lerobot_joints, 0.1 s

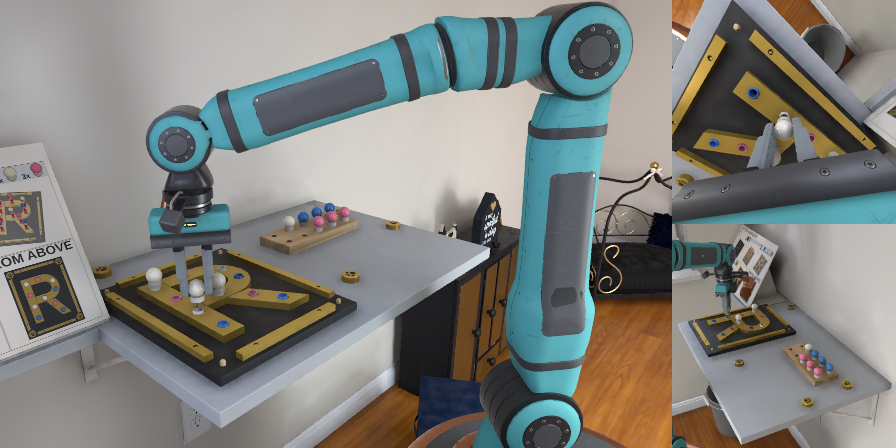R joints -37 -3 110 0 73 82, 503 330 72, 0 0 -100, 71 71 0, 24. Camera -68 849 437, 50 -80 -33, -85 -53 1
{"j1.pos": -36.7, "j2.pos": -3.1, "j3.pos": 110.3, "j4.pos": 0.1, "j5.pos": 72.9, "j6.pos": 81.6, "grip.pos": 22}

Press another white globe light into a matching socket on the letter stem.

{"j1.pos": -36.7, "j2.pos": -2.9, "j3.pos": 111.1, "j4.pos": 0.1, "j5.pos": 71.8, "j6.pos": 81.5, "grip.pos": 0}
